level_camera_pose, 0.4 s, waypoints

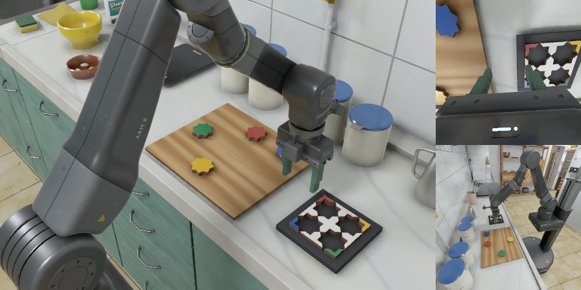R 162 700 739, 0 100 0, 69 0 -73, 64. Base. Camera 773, -1 63 77, 100 2 0
R540675435500600500569500427064 B500500500

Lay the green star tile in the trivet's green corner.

R516675462500600500569500428068
